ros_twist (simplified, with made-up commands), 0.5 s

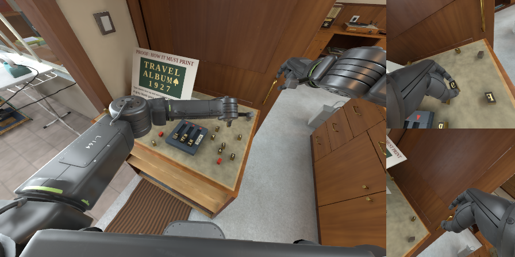R 541 -267 313, 47 0 -88, 88 0 47, 19, tips 12 17 104, 12 61 105, 6 36 63, -9 34 55, -18 32 50. L 561 -151 83, 1 -24 -97, -100 -1 -1, 8, tips 13 -25 104, 13 -55 105, 6 -37 53, -8 -34 49, -18 -33 44. Base. Camera 131 1 539, 64 3 -76, 5 -100 0

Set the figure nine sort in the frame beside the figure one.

right_twist: {linear: {x: 0.000, y: 0.000, z: 0.000}, angular: {x: 0.00, y: 0.00, z: 0.00}}
right_gripper: {position: 0.019}
right_thumb: {thumb_x: 0.000, thumb_y: 0.000, thumb_z: 0.000}
right_index: {index_x: 0.000, index_y: 0.000, index_z: 0.000}
right_middle: {middle_x: 0.000, middle_y: 0.000, middle_z: 0.000}
right_ring: {ring_x: 0.000, ring_y: 0.000, ring_z: 0.000}
right_little: {little_x: 0.000, little_y: 0.000, little_z: 0.000}
left_twist: {linear: {x: -0.021, y: 0.060, z: 0.016}, angular: {x: 0.05, y: -0.01, z: -0.65}}
left_gripper: {position: 0.000}
left_thumb: {thumb_x: 0.000, thumb_y: 0.000, thumb_z: 0.000}
left_index: {index_x: 0.000, index_y: 0.000, index_z: 0.000}
left_middle: {middle_x: 0.000, middle_y: 0.000, middle_z: 0.000}
left_ring: {ring_x: -0.002, ring_y: -0.002, ring_z: -0.002}
left_little: {little_x: -0.001, little_y: -0.002, little_z: -0.002}
cmd_vel: {linear: {x: 0.000, y: 0.000}, angular: {z: 0.000}}
